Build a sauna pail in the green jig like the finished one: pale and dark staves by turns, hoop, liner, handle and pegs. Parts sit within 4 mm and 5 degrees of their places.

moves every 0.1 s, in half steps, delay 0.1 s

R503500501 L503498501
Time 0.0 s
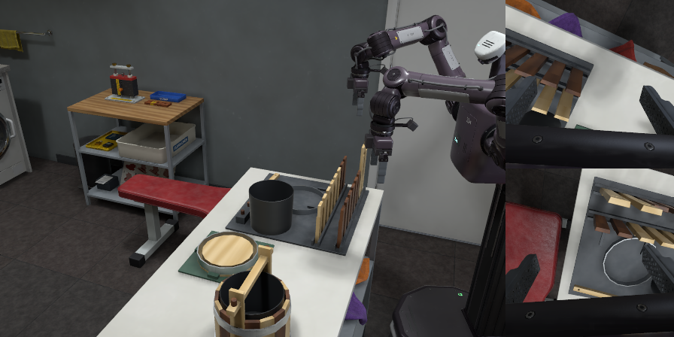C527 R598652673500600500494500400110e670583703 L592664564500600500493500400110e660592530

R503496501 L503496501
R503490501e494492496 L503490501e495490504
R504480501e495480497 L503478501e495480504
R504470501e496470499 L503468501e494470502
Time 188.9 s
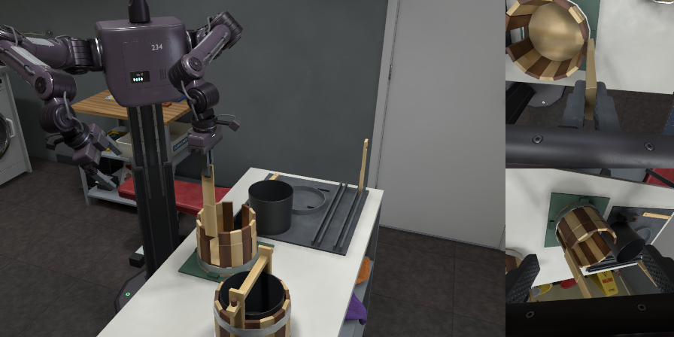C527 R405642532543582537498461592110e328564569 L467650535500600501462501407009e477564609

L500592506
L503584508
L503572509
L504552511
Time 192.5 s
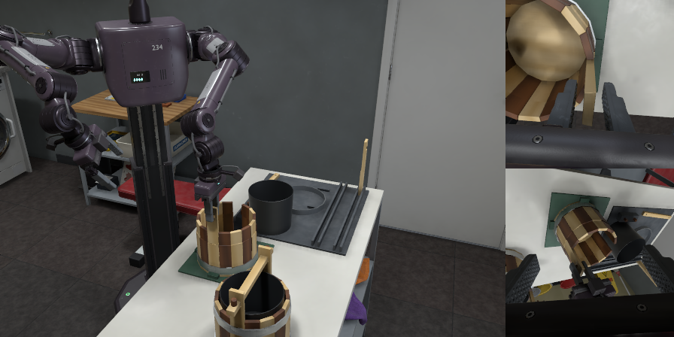C527 R405642532543582537498460592110e329564569 L468685537500600500462500408027e481585607

L501466508
L508442510500498500500
L517418520500494500500
L540416539500488500500
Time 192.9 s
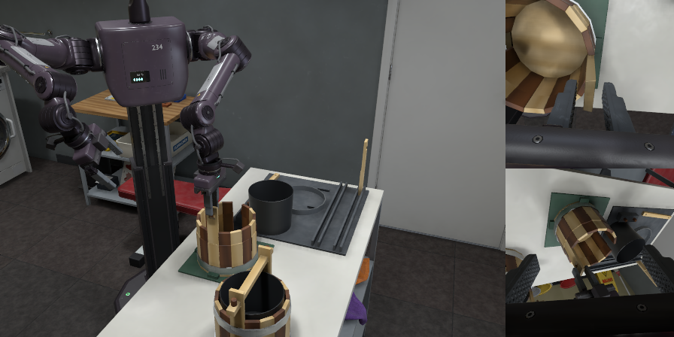C527 R405642532543582537498461592110e328564569 L468678538500600500462500407027e484580608

L569436563500478500500
L590462582500472500500
L597484590501470502500
L597496590503468501500
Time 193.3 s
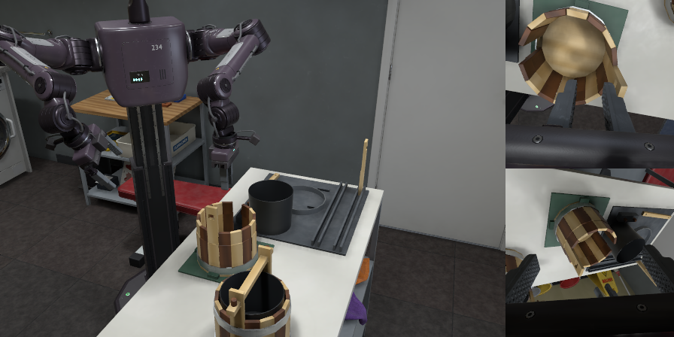C527 R405642532543582537498460592110e328564569 L481664550501600499477499403027e501570620

L596498588502468499500
L596498586500468500500
L596500588500468500500e553502584
L597500590502468499500
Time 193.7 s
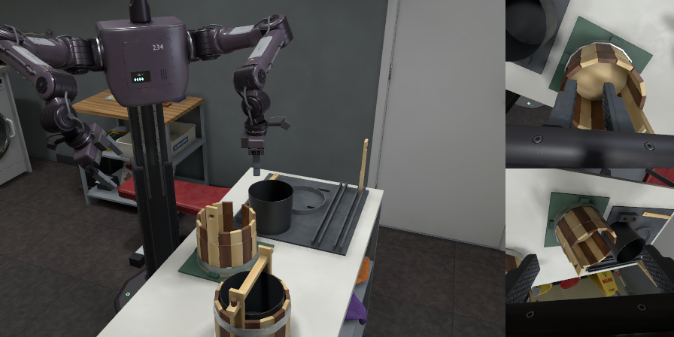C527 R406642532543582537498460592110e328564569 L503663569500600499501499400027e519571639

L597498590502468499500
L596498588500468500500
L596498586500470500500
L596500588502470499500e516514575
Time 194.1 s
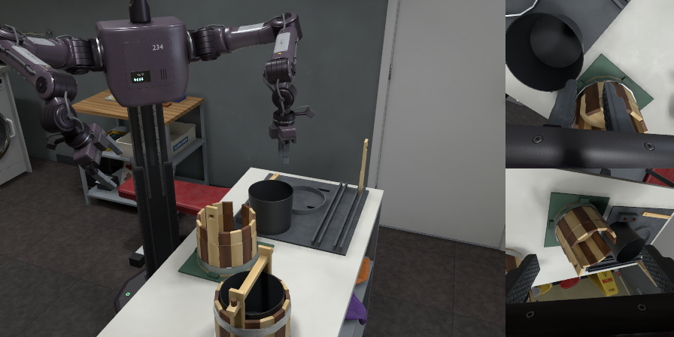C527 R406642532543582537498461592110e328565569 L525663588500600499526499403027e528573660

L596500588502468499500e511514570
L594498587500468500500e507518565
L594498587500468500500e503518560
L595498589501468497500
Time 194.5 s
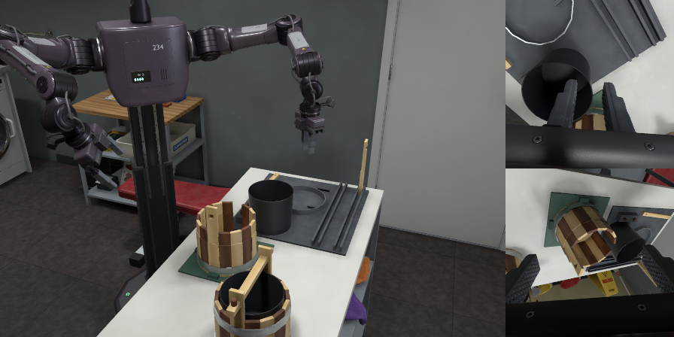C527 R406642532543582537498460592110e329564569 L549664609499600500550500414027e531578681

L594496587501468497500
L594498587500468500500
L594498587500470500500
L594498587501470497500
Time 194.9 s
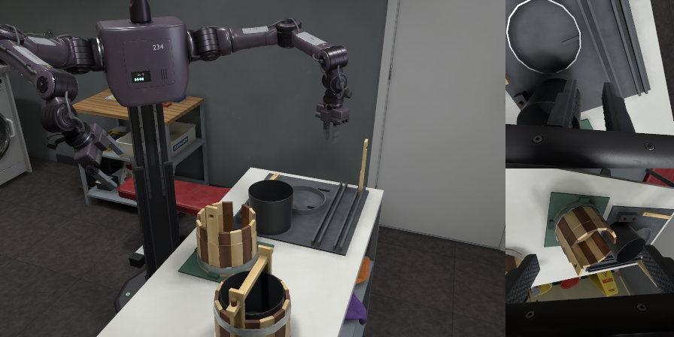C527 R406642532543583537498461592110e329565569 L568664626499600499568500427027e531582689

L593500585501468497500
L593506585502468499500
L590510582502470499500
L581518572499472498500
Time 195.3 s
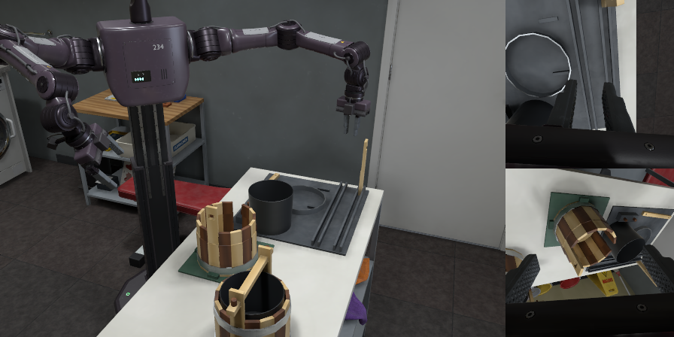C527 R406642532543583536498461592110e329565569 L590665645499600500584501445027e531583687

L566526558499478498500e502520411
L550532544501484497500e498544406
L529528524501492497500e495550432
L507526508e495540466
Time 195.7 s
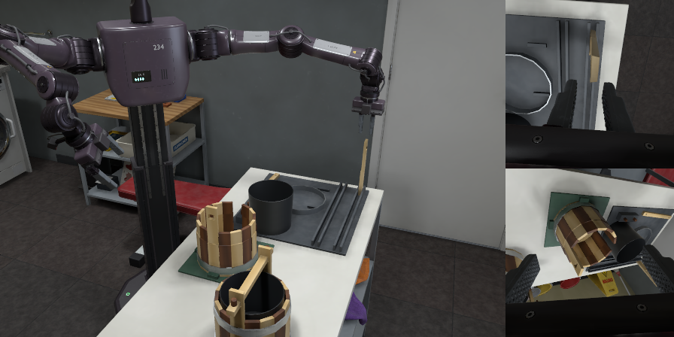C527 R406642532543583536498461592110e329565569 L606671659499600500592501461027e532588671

L497514503e498520486
L495504504499498498500e499506496
Le499504496
hold
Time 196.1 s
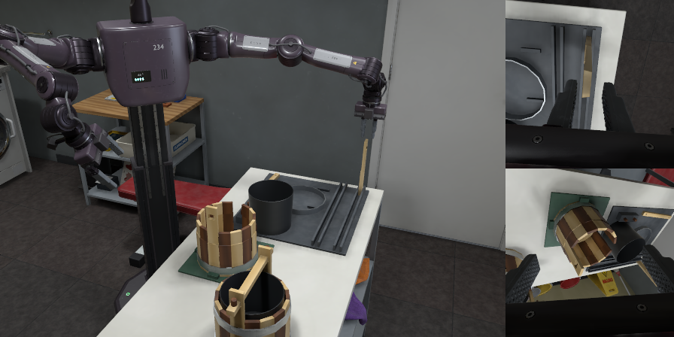C527 R406642532543583536498461592110e328564569 L607675660500600500593500462027e531592667

hold
L494496500
hold
L492508503
